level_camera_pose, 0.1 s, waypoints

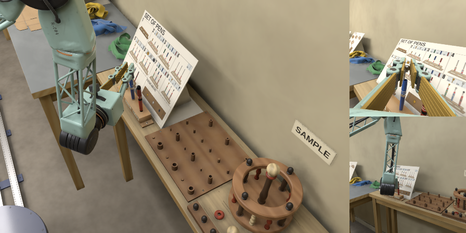R -174 680 918, 31 -1 95, 95 0 -31, 13. Camera 869, 0 71 71, 100 0 0
R457670479531499595595500469013

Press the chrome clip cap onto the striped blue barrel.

R456670480531500595595500469000
